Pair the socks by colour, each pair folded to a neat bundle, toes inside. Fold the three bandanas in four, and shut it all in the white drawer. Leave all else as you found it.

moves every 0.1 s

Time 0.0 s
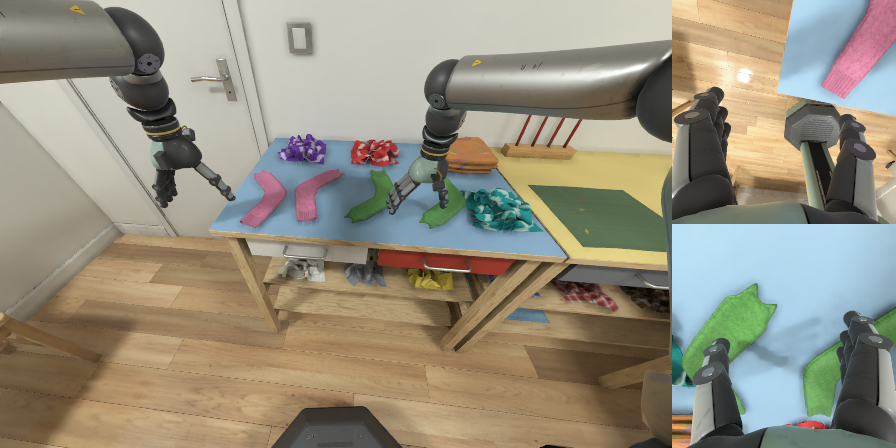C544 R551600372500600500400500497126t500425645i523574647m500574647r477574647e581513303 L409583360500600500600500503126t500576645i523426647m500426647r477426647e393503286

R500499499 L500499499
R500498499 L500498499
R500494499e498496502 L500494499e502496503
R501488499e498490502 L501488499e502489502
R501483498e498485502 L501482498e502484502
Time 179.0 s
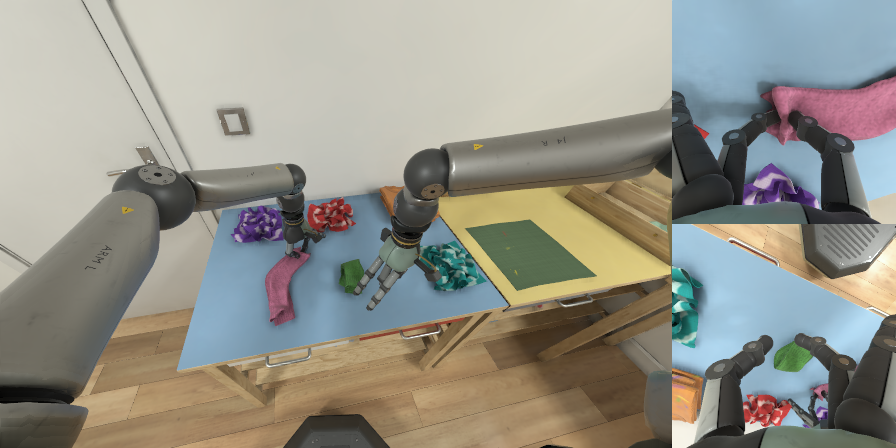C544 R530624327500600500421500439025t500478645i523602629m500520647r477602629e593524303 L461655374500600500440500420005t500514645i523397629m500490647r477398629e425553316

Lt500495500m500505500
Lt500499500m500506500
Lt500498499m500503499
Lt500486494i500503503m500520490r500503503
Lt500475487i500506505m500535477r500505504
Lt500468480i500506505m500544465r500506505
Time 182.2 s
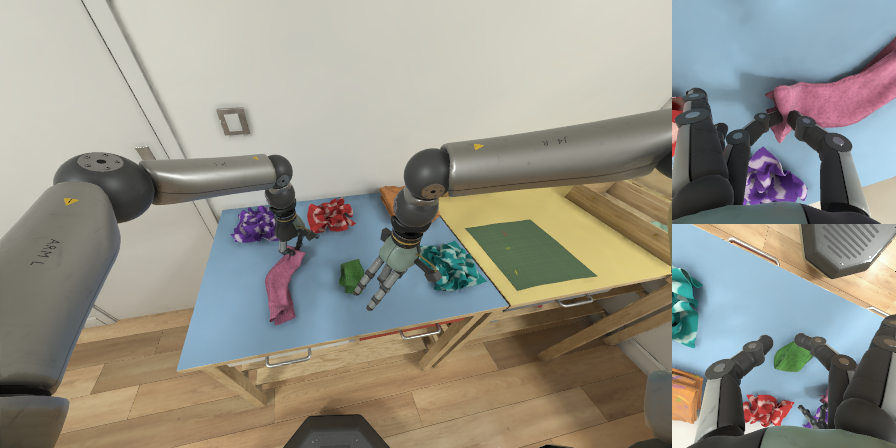C544 R530624327500600500421500439025t500478645i523602629m500520647r477602629e593523302 L458646369503600505441506419000t500512645i523411640m500494646r477423645e413547313

L491488486506496495500
L491488486506496495500
L492492488505497496500
L495495491503498497500
L498497495
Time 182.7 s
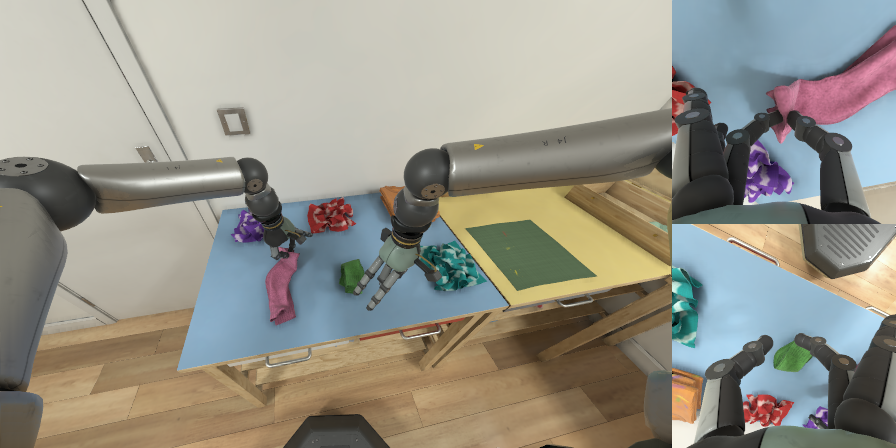C544 R530624327500600500421500439025t500478645i523602629m500520647r477602629e594523303 L454642364510599514447517417000t500512645i523411640m500494646r477423645e396545307

hold
hold
hold
hold
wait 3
L500499499501500500500
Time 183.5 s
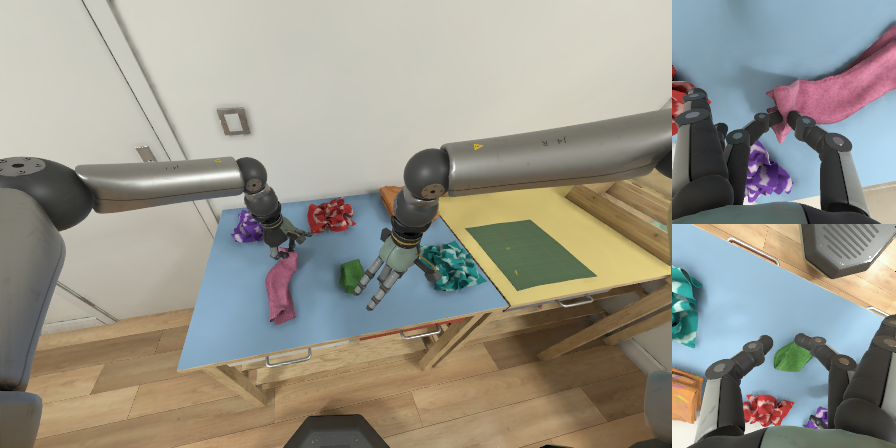C544 R530624327500600500421500439025t500478645i523602629m500520647r477602629e593523303 L454641364510599514447517417000t500511645i523411640m500493646r477423645e396545307

hold
hold
hold
hold
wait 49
L499500498
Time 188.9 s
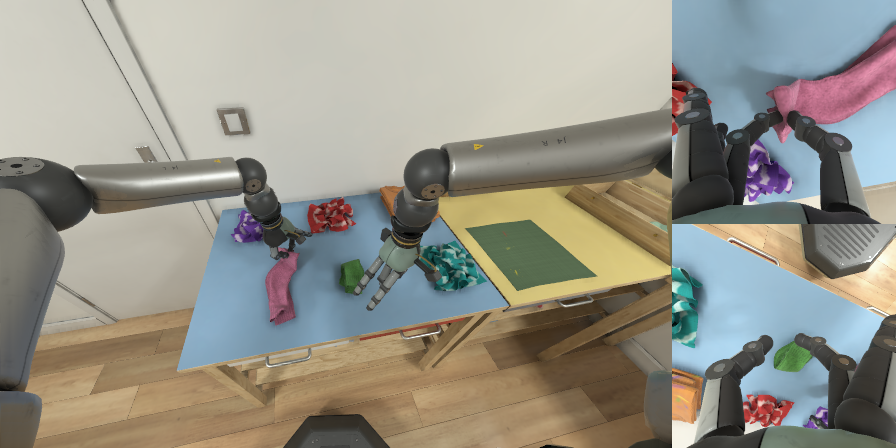C544 R530624327500600500421500439025t500478645i523602629m500520647r477602629e593523303 L454641364510598514447517417000t500511645i523411640m500493647r477423645e395545306

L497500495502498499500
L495499492503497498500
L493499488505495497500e483499490
L491500485507494497500e477501486
L490500484508493497500
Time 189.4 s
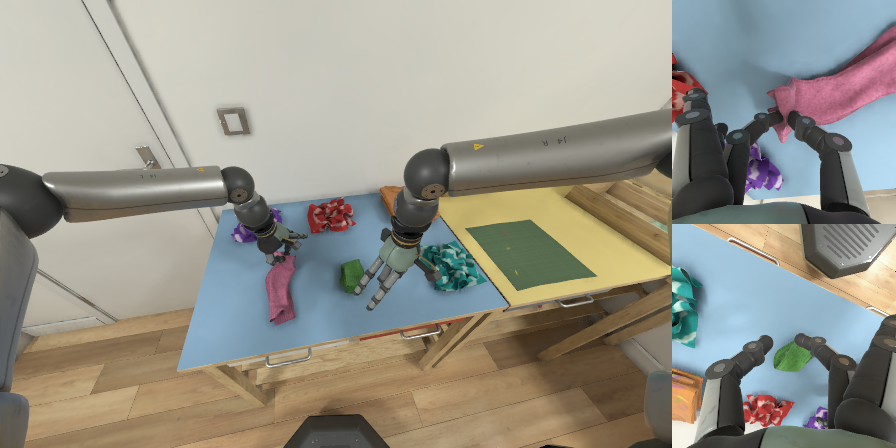C544 R530624327500600500421500439025t500478645i523602629m500520647r477602629e593524302 L451642359512597522453526415000t500511645i523411640m500493647r477423645e387545301

L492500485507493496500
L494501485506494496500
L495502486506494497500
L496506487506493498500
L496509488506493498500
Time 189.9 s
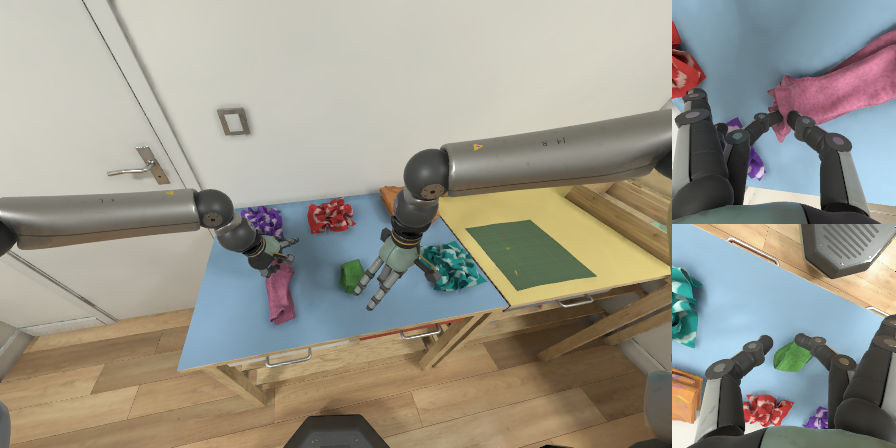C544 R530624327500600500421500439025t500478645i523602629m500520647r477602629e594524303 L448643352514592536466539414000t500511644i523411640m500493647r477423645e377549294

L497513488506494498500
L498514490505494498500
L499513491504495498500
L499509494503496499500
L500505496502498499500
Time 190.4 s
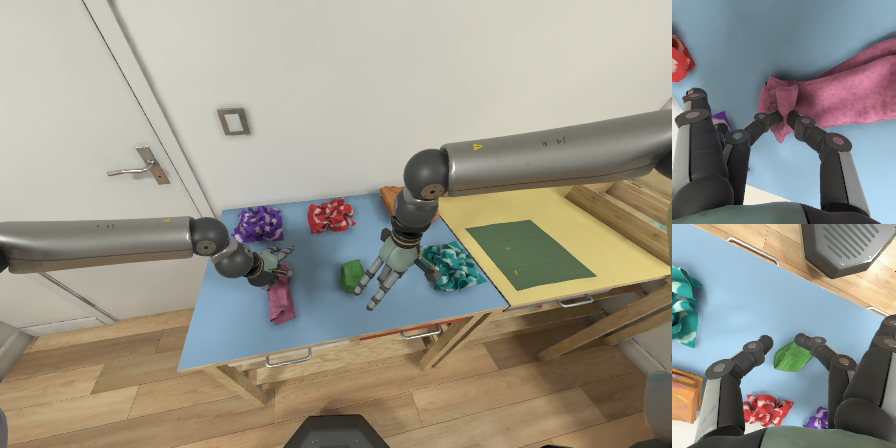C544 R530624327500600500421500439025t500478645i523602629m500520647r477602629e594524303 L446650348513588545476547415000t500511644i523411640m500493647r477423645e373555291

hold
hold
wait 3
L500499500
hold
L501499500
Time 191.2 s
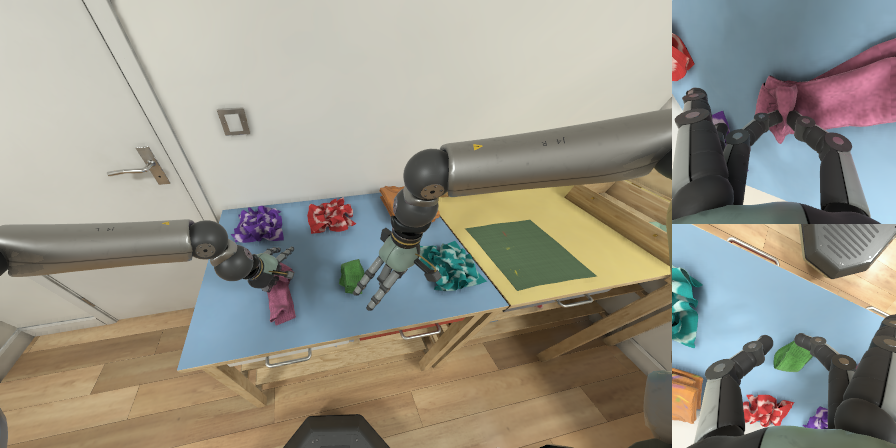C544 R530624327500600500421500439025t500478645i523602629m500520647r477602629e593524303 L446651348513588546477547415000t500511644i523411640m500493647r477423645e372556291

hold
hold
hold
Lt500473484i500499499m500540470r500497499
Lt500487493i500494495m500521486r500488494
Lt500504499i500490492m500497497r500482490
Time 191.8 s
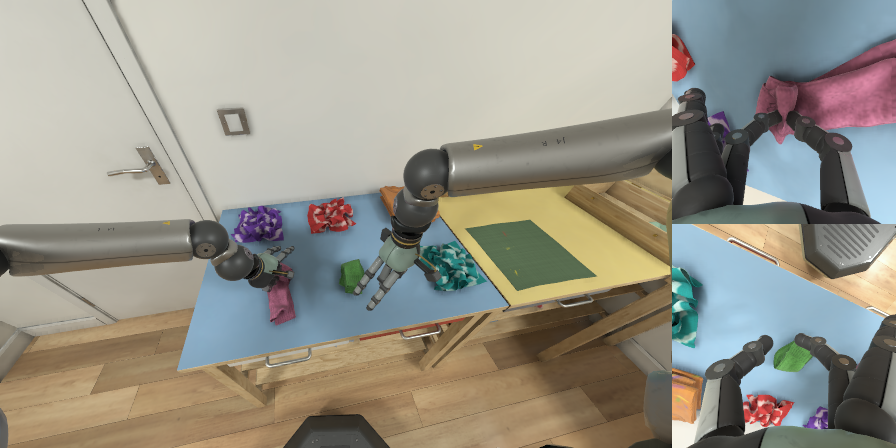C544 R530624327500600500421500439025t500478645i523602629m500520647r477602629e594524303 L446651348513588546477547415001t500511644i523409638m500492647r477415642e373556291

Lt500511501i500487490m500488500r500486492
Lt500512501m500487500r500487491
Lt500510501m500488501
Lt500504500m500496500
Lt500501500r500496496
hold
Lr500496496
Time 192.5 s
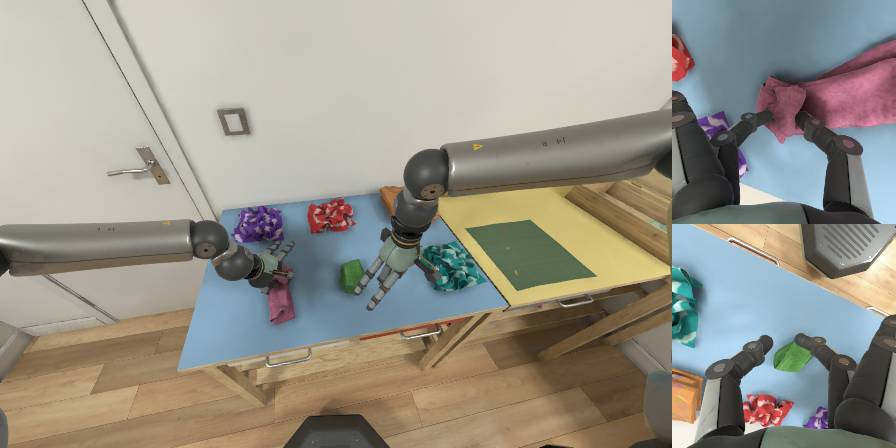C544 R530624327500600500421500439025t500478645i523602629m500520647r477602629e593524303 L446651348513588546477547415025t500522645i523397629m500479646r477402633e373556291

Lr500498498
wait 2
Lr500495496
hold
Lr500496496
Lr500497497
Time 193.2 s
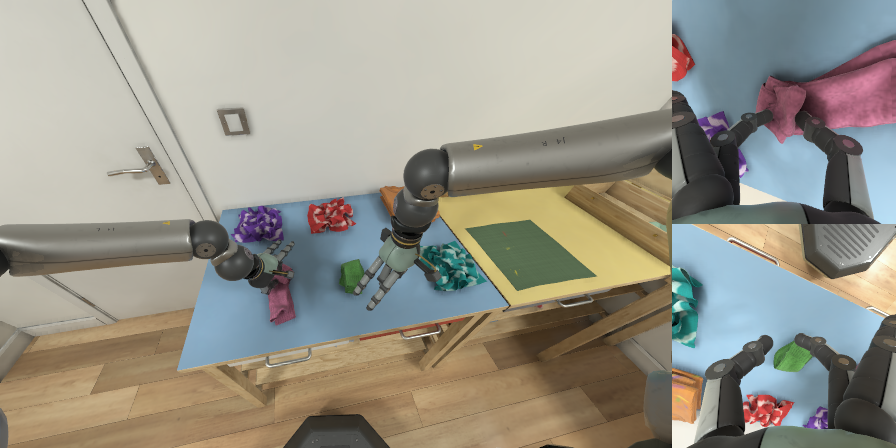C544 R530624327500600500421500439025t500478645i523602629m500520647r477602629e593524303 L446651348513588546477547415025t500522645i523397629m500479646r477400632e373556291

Lr500497497
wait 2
L500499497497499502500t500504500m500496500
L500499494493498504500t500505500m500495500r500496496e514491514
L501498490488497505500
L501497487485497506500
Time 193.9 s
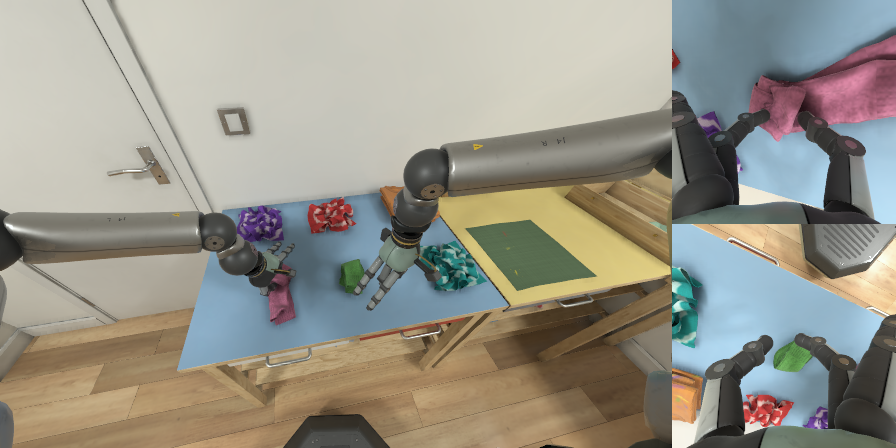C544 R530624327500600500421500439025t500478645i523602629m500520647r477602629e594524303 L447651345508593536477537410033t500526645i523397629m500475646r477400631e377552295

L502497484485497506500
L503497482486498505500
L503496481488499505500
L503495481489500504500
L501491484491505502500
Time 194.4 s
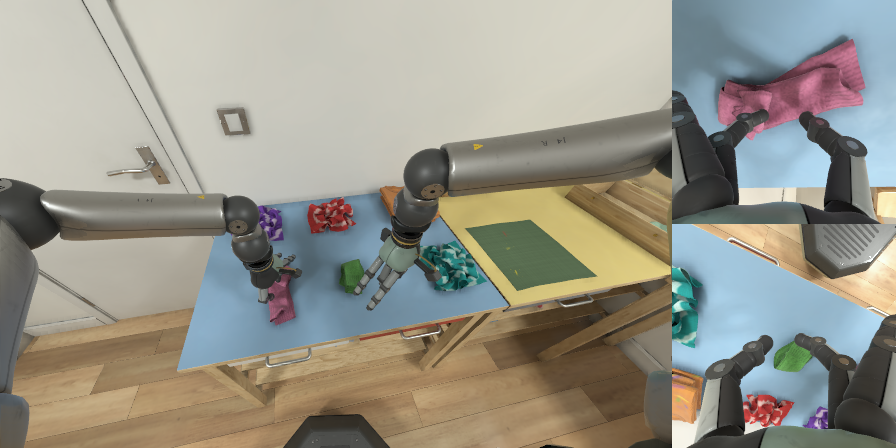C544 R530624327500600500421500439025t500478645i523602629m500520647r477602629e593524303 L448649335499599513478512403035t500527645i523397629m500475646r477400631e386549302

L498485487493509501500
L495480490494511500500e497485496
L494479491495512500500e497479495
L493480493496513500500e499478495
L492483493496515500500e499483495
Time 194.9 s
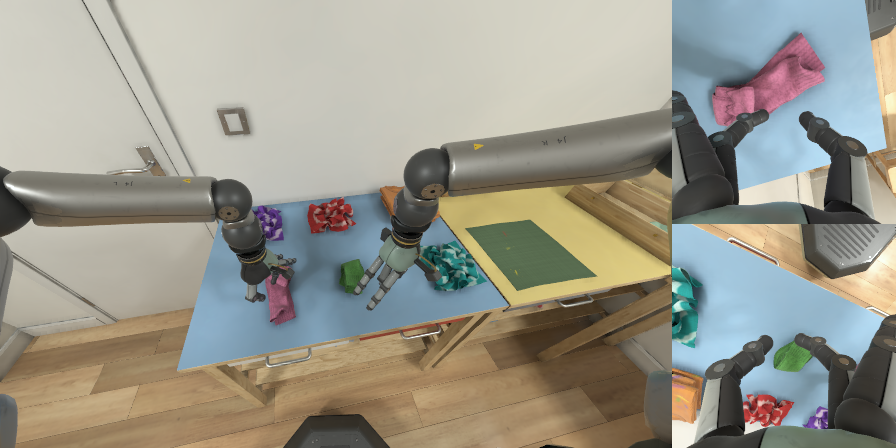C544 R530624327500600500421500439025t500478645i523602629m500520647r477602629e594524303 L445639330500600502458502409035t500527645i523397629m500475646r477400631e385540299

L492486494498516500500e497487494
L491487494499517500500e497485493
L491487494500517500500e497483492
L491488494500518500500e496485492
L491489494500518501500
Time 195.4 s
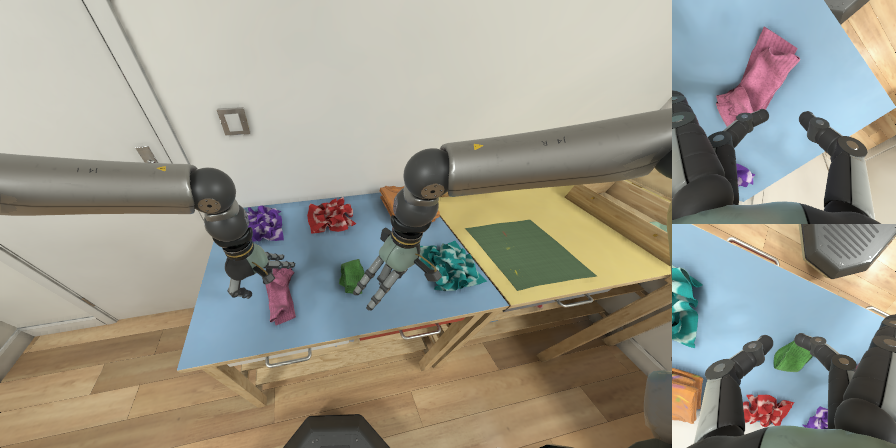C544 R530624327500600500421500439025t500478645i523602629m500520647r477602629e593524303 L441632327500600500431500428035t500527645i523397629m500475646r477400631e381531294

L490489495500518500500
L489489495500518500500
L488490495500517500500
L488490495500517501500
L488491495500518501500
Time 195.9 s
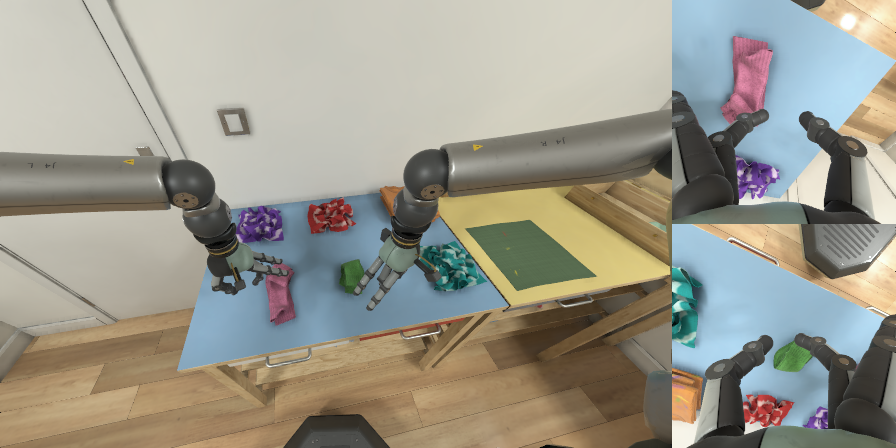C544 R530624327500600500421500439025t500478645i523602629m500520647r477602629e594524303 L435627325500600500411500455035t500527645i523397629m500475646r477400631e376529289

L488492496500518500500e493495490
L487494495499517500500e493495490
L486494495500518500500
L486495496500518500500
L489497497500514501500
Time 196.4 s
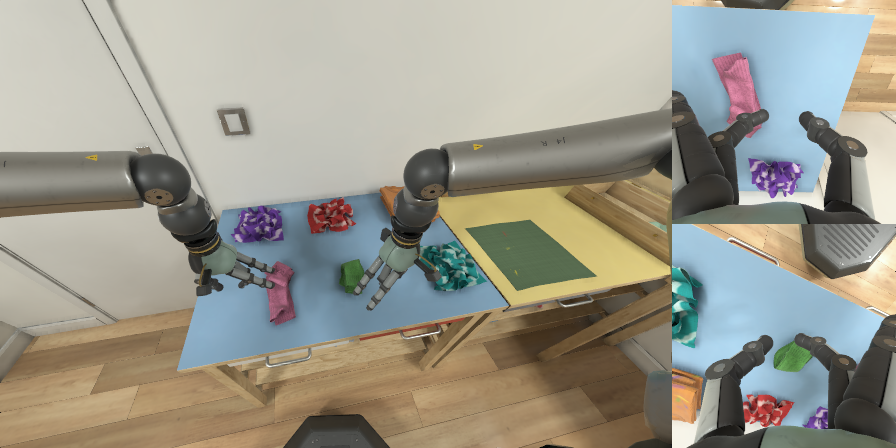C544 R530624327500600500421500439025t500478645i523602629m500520647r477602629e594524303 L427624323500600500401500489035t500527645i523397629m500475646r477400631e371527282

L492499498500509501500
L496499499500505500500
hold
L501499499
hold
hold
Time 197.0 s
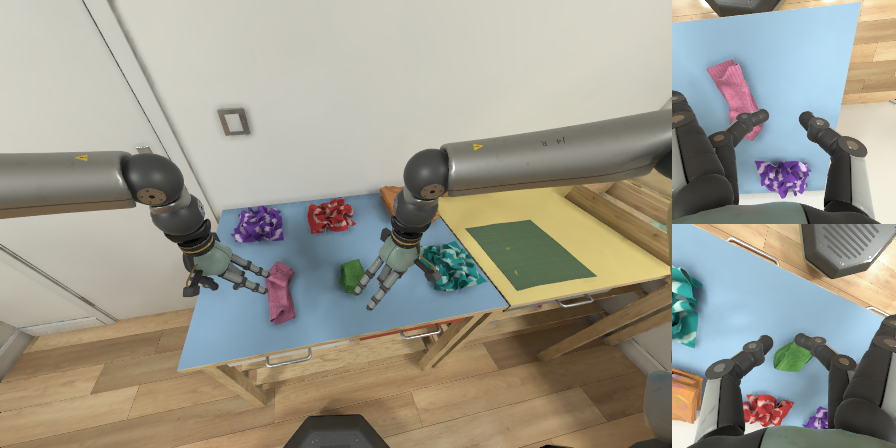C544 R530624327500600500421500439025t500478645i523602629m500520647r477602629e594524303 L425624323500600500400500498035t500527645i523397629m500475646r477400631e370527281

L504499499500504500500
L507500499500508500500
L511501499500512500500
L514502499500516500500
L515503499500518500500e512495511
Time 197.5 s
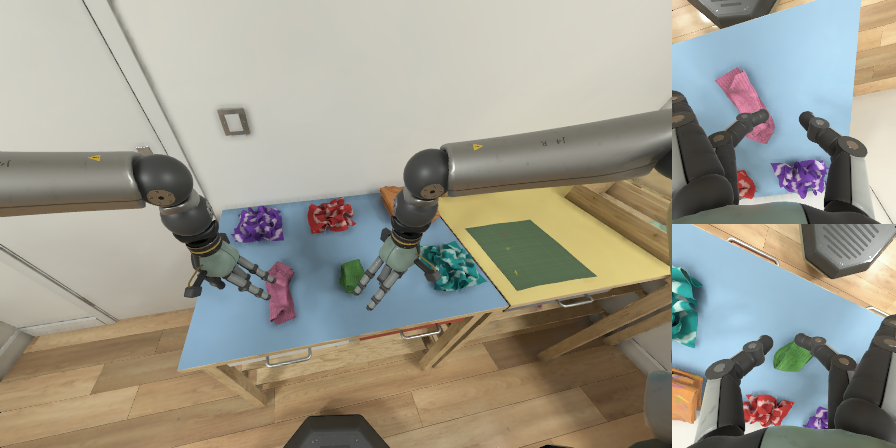C544 R530624327500600500421500439025t500478645i523602629m500520647r477602629e594524303 L429624323500600500401500516035t500527645i523397629m500475646r477400631e373527284

L515504499500518500500
L515504499500518500500
L514506498500518500500
L514507499500518500500
L514507499500517500500
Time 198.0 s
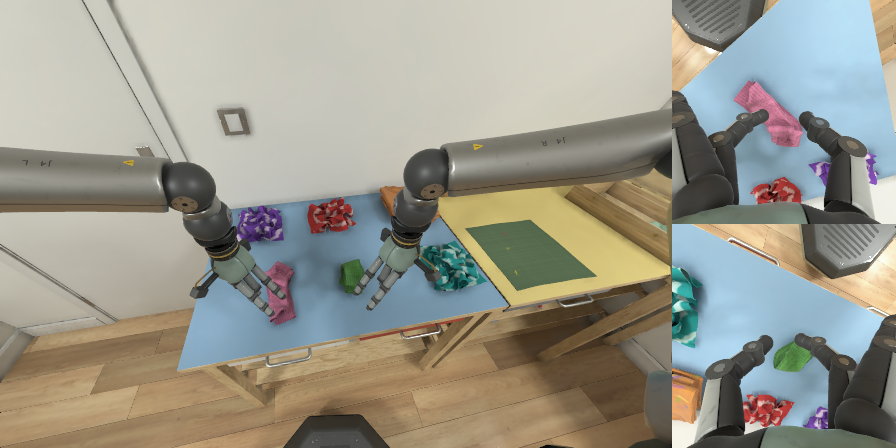C544 R530624327500600500421500439025t500478645i523602629m500520647r477602629e593524303 L437628323500600500412500548035t500527645i523397629m500475646r477400631e379526290

L514509498500517500500
L513509499500517500500
L513510499500518499500
L513511499500518499500e513501510
L513511498500517500500
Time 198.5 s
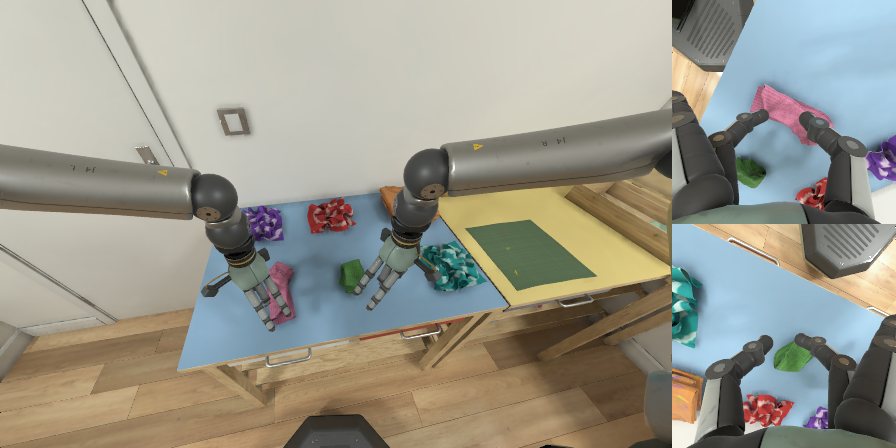C544 R530624327500600500421500439025t500478645i523602629m500520647r477602629e593523303 L444633323500600500434500575035t500527645i523397629m500475646r477400631e385527295

L513511498501517500500
L514513499501518500500
L514515499500518500500
L514518498500518500500
L511522498500516499500
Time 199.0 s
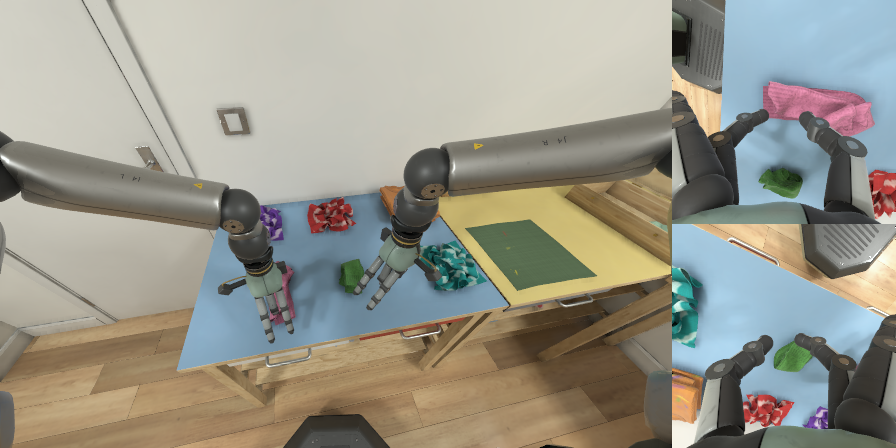C544 R530623327500600500421500439025t500478645i523602629m500520647r477602629e593523303 L452642322499600500463500593035t500527645i523397629m500475646r477400631e393530302

L507524499500511499500
L503522499500505500500
L500518499500502500500
L500513499
L500507499
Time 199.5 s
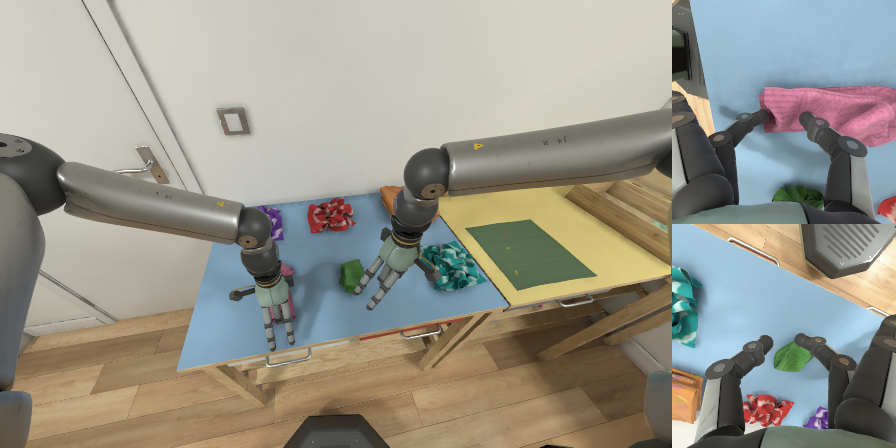C544 R530623327500600500421500439025t500478645i523602629m500520647r477602629e593523303 L454653322500600499473500596035t500527645i523397629m500475646r477400631e396537306

hold
hold
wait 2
L500500499
L500502499
L500502499
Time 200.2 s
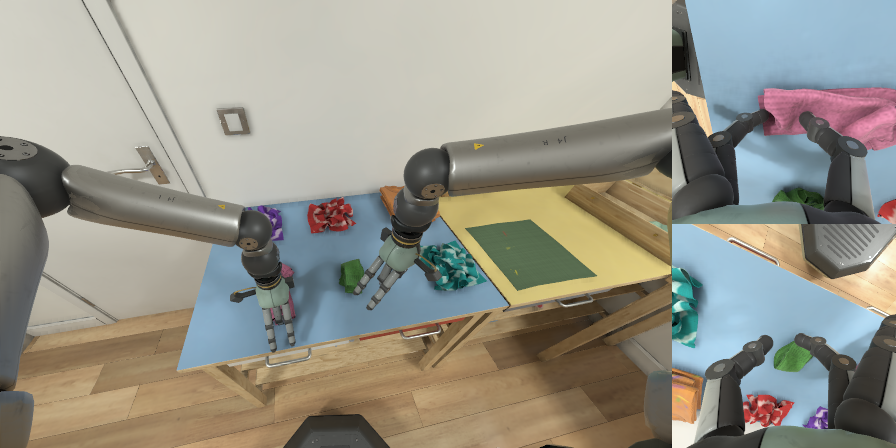C544 R530623327500600500421500439025t500478645i523602629m500520647r477602629e593523303 L454654322500600500473500596035t500527645i523397629m500475646r477400631e396538306

L500502499
L500502499
L500502499
L499502499
hold
L500502499500500500500
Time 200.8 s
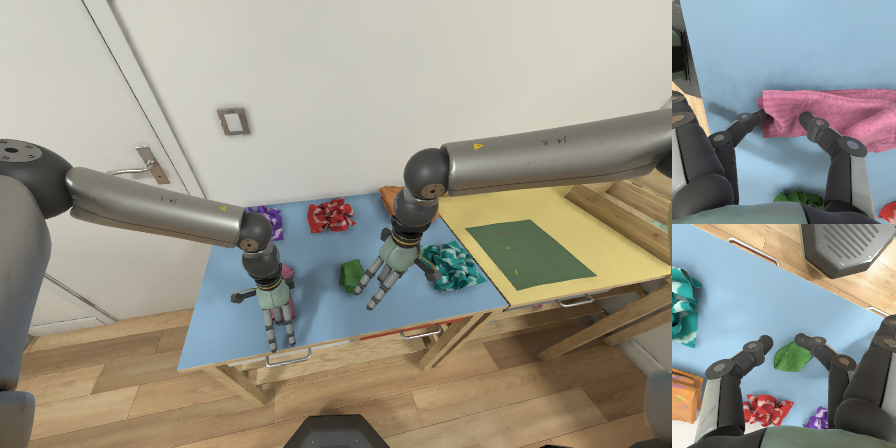C544 R530624327500600500421500439025t500478645i523602629m500520647r477602629e593523303 L454655323500600500473500596034t500527644i523397629m500475646r477400631e396539306

hold
Lt500501501
hold
Lt500500501m500501501r500497498
Lt500496500m500504500
hold
Lt500496500m500505500
